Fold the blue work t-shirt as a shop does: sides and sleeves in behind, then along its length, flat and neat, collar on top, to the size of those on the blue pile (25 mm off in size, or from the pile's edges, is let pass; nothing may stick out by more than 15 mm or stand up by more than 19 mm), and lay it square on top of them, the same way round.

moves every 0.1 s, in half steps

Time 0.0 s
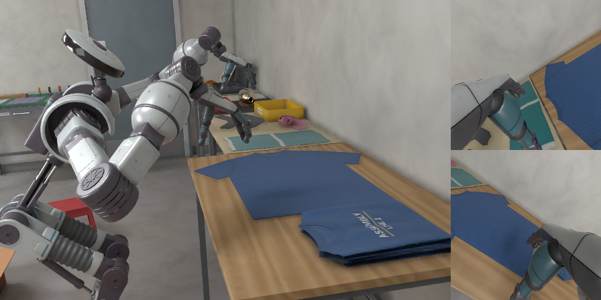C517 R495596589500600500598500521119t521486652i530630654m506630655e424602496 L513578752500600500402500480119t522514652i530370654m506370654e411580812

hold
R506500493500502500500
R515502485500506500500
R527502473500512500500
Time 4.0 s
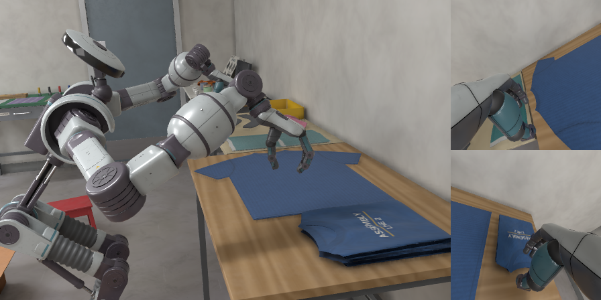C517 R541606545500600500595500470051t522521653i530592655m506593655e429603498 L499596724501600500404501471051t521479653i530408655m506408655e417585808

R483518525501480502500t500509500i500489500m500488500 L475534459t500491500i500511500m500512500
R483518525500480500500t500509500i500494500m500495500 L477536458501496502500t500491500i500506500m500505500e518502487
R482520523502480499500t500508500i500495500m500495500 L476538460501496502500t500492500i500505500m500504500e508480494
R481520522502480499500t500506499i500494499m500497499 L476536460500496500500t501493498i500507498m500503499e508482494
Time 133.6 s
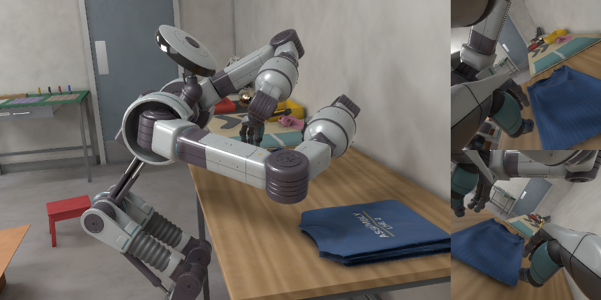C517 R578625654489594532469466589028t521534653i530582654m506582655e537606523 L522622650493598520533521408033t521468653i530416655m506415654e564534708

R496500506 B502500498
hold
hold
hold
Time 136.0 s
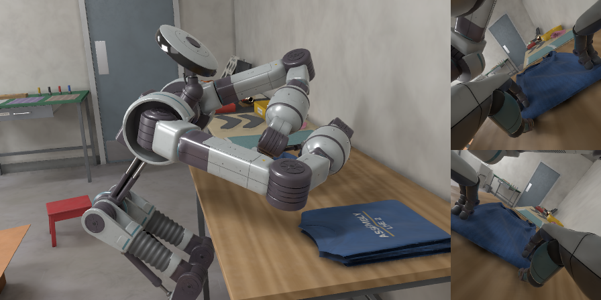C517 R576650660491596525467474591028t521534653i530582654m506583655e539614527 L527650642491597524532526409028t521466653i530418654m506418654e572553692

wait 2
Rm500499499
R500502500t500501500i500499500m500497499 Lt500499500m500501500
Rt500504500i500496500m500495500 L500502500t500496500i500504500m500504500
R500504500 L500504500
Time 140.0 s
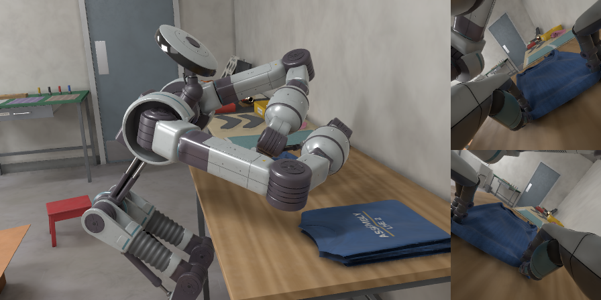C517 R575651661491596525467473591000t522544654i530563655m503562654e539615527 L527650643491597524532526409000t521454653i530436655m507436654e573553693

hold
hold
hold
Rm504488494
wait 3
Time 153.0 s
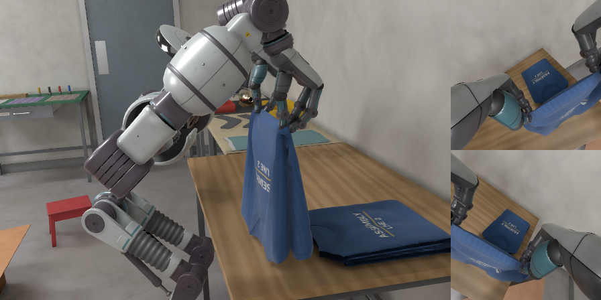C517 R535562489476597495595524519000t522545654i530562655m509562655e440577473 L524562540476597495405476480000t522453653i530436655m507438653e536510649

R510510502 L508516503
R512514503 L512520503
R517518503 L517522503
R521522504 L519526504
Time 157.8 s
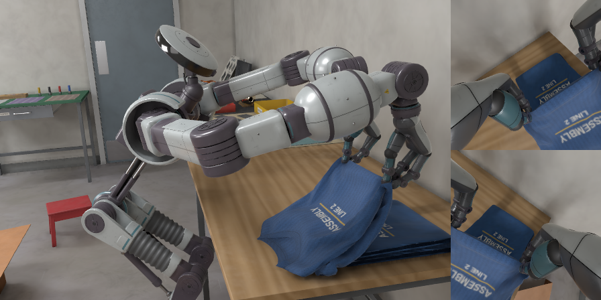C517 R600605503454588490587547518000t522545654i530562655m509562655e495573486 L588606553454588491413453482000t522453653i530436655m507438653e568551668

R502500499500500500500
hold
hold
hold
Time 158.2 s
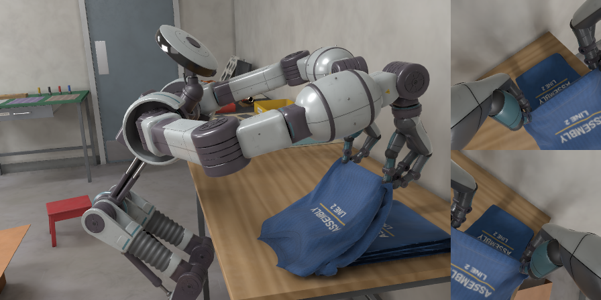C517 R600605503454588490587547518000t522545654i530562655m509562655e495573486 L588607553454588491413453482000t522453653i530436655m507438653e568551668

hold
hold
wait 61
R493492499 L493492499
R484484498 L483484497
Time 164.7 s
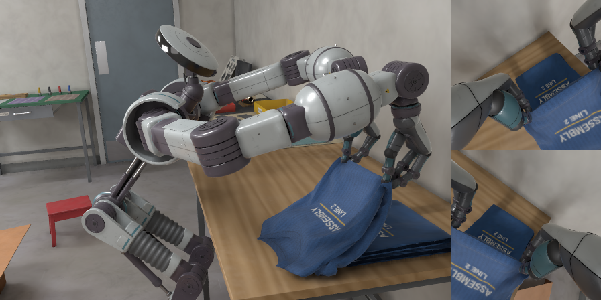C517 R599604503454588490587547518000t522545654i530562655m509562655e495573486 L587606553454588490413453482000t522453653i530436655m507438653e568551668

R472472497 L474474496
R464464494501500497500e468488488 L467466495501500497500
R457456493e459484486 L459454492
R449450490501500497500 L450448491500500496500
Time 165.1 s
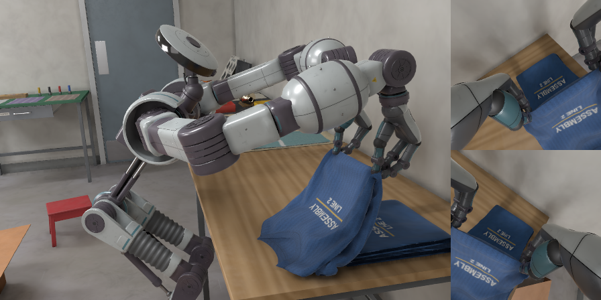C517 R591596501456589491587545518000t522545654i530562655m509562655e488571483 L580598552456589491413455482000t522453653i530436655m507438653e566546667

R443444490502500495500 L444444492502500495500
R439440490502500495500 L442440493502500495500
R437440491500500496500 L439440490
R438440493501500497500 L439440492501500497500
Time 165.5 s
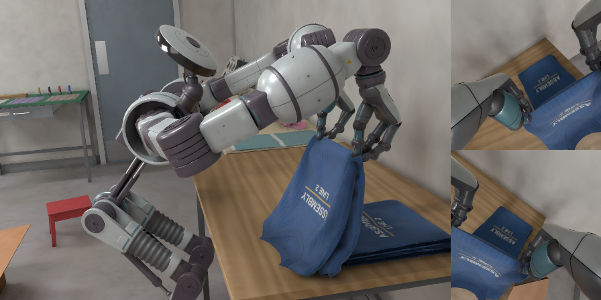C517 R578584499460591491589541518000t522545654i530562655m509562655e478570480 L567585550459591491411458481000t522453653i530436655m507438653e562538665

R437438495503500497500 L437438495502502495500
R430438496502500495500 L431438498503502492500
R426436500501500493500e447492489 L428436501501500493500e455426496
R426438506502500495500e449492490 L426436506501500493500e445414505
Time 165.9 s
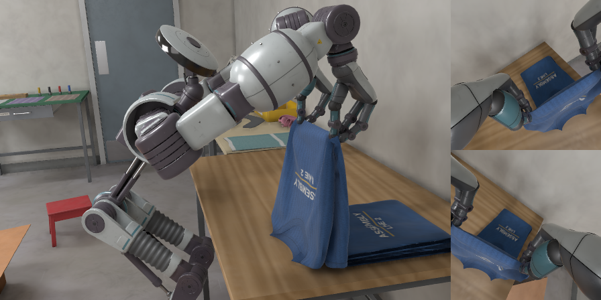C517 R563571498465593492591536519000t522545654i530562655m509562655e467569477 L553572549464593492409464481000t522453653i530436655m507438653e555526663

R435444516502500495500 L435444516502500495500e458434510
R450456526 L450456526
R466468541 L468468541
R476478559 L475476557e510494548
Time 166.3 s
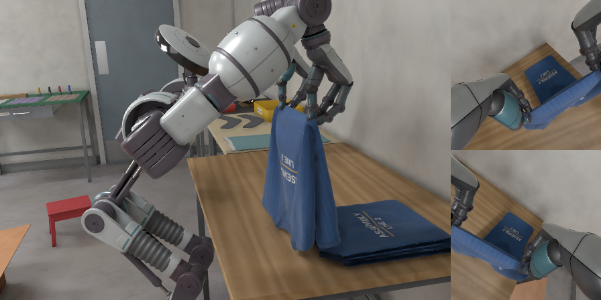C517 R553562505467594493592534519000t522545654i530562655m509562655e461568476 L542563556466594493408466481000t522453653i530436655m507438653e549516667

R475478577502500504500 L475478577e517500563
R472480589 L472478589e517498578
R473486593 L473484593e512494582
R477490591501500502500 L477490591502500504500e508494582
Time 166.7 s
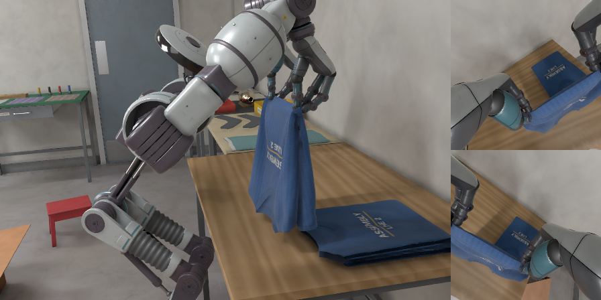C517 R547558524466594492592535519000t522545654i530562655m509562655e462565477 L536559575466594492408465481000t522453653i530436655m507438653e552515683

R486496587 L486496587
R496498585 L495498583
R504500583e537474514 L504498583
R509500586e540474515 L509498586
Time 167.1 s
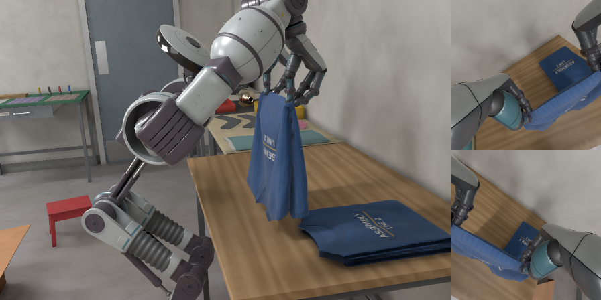C517 R546558542466594492592535519000t522545654i530562655m509562655e468561478 L535559593465593492409464481000t522453653i530436655m507438653e554515700

R515498588501502502500e548470520 L514498586
R519498588e556472523 L520498585
R526498587e560472526 L527498585
R529500586e559470529 L529500586
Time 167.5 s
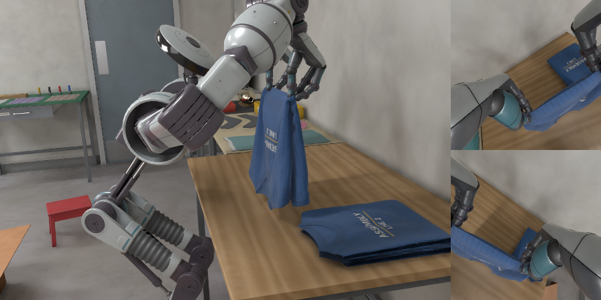C517 R550557561465593492592536518000t522545654i530562655m509562655e480555483 L539558611465593493409464481000t522453653i530436655m507438653e554519719

R531500585e560470532 L531500585
R531498585e559470535 L531498585
R532500582e561472539 L532500582
R530500578e556474538 L531500580
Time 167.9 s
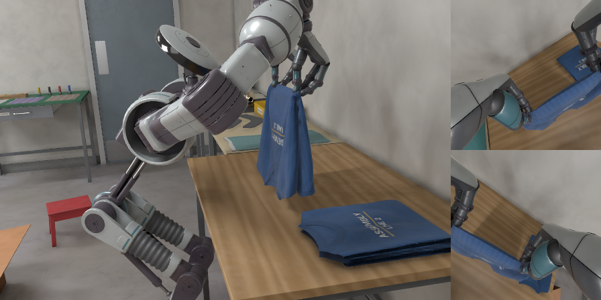C517 R557557579465593492591536518000t522545654i530562655m509562655e493549491 L546558629465593493409464481000t522453653i530436655m507438653e552525737

R532500578e555474541 L530500578
R531498576e554474544 L531498576e481528572
R534498577501500497500e553476545 L533498575501502497500e478526569
R536500576e551478545 L536500576e477528567
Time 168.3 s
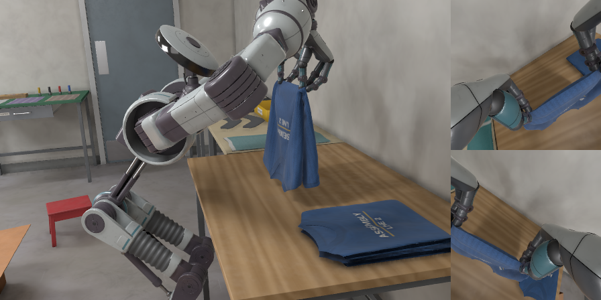C517 R564557595466594493592535519000t522545654i530562655m509562655e505543501 L553558646466594493408465482000t522453653i530436655m507438653e548532753

R538500575502500495500e552482547 L540500574500500496500
R541500574502500495500e548480549 L541500574502500495500
R542500575502500495500 L543500573502500495500
R543500573501500493500 L546500574502500495500
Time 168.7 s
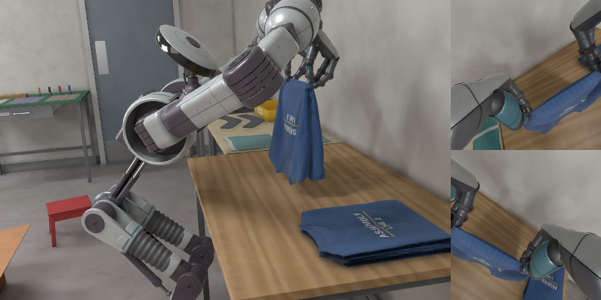C517 R573557612469595493593532519000t522545654i530562655m509562655e516538512 L562559662469595494407468481000t522453653i530436655m507438653e543539766

R546500574501500493500 L546500574501500493500
R548500573503500492500e541486554 L547500571501500493500e470526551
R549500570503500492500e537484554 L549500570503500492500
R548500568502500490500 L548498568502500490500
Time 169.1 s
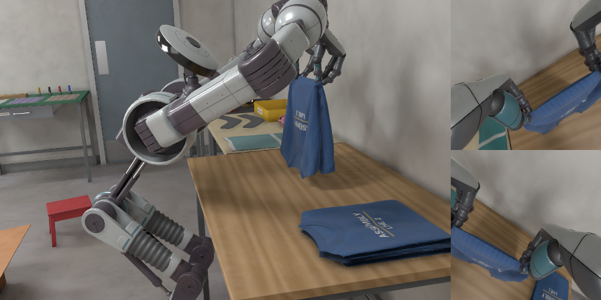C517 R584557627473596494594527519000t522545654i530562655m509562655e526535524 L573559678474596495406473481000t522453653i530436655m507438653e537545777

R548502568502500490500 L548500568502500490500
R550502568502500490500 L550500569502500490500
R552500567502500490500e531490556 L552502567502500490500
R552500567501500488500e527488556 L551500565501500488500
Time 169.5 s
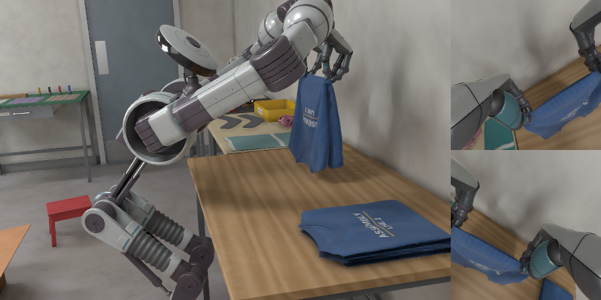C517 R595558642479598496596521520000t522545654i530562655m509562655e534534537 L584559693480598496404479480000t522453653i530436655m507438653e532552784

R549498566502500486500e525492552 L550500563503500488500
R550500563504500485500e524496549 L551500565504500485500
R554502562505500482500e521496548 L552502562503500483500
R554504562504500481500 L554504562503500481500
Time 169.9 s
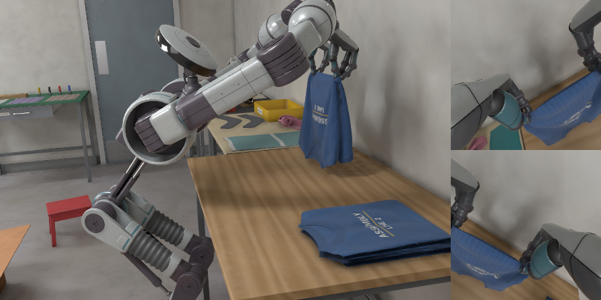C517 R606558656490599498597510520000t522545654i530562655m509562655e539532549 L595559707490600498403490480000t522453653i530436655m507438653e526556791

R552502558504500481500 L552504558503500481500
R549500552503500481500 L548502553503500481500e473516523
R541500543503500483500 L541502543503500483500
R532500534504500485500 L532500534502500486500
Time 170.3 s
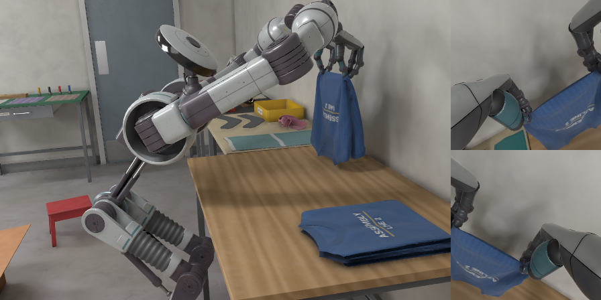C517 R617559668502600500598498520000t522545654i530562655m509562655e543533558 L606560718502600500402502480000t522453653i530436655m507438653e521561795

R526500524503500488500 L526500524502500490500
R520502515503500492500 L519500518503500492500
R510502509 L510500509502500495500
R503500501501500497500 L503500501
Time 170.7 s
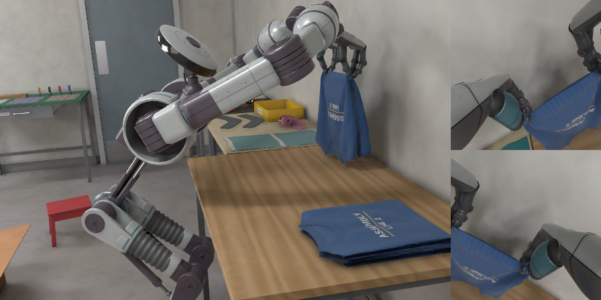C517 R620559671506600502598494520000t522545654i530562655m509562655e544534561 L610560722507600502402507480000t522453653i530436655m507438653e520563797

hold
hold
hold
hold
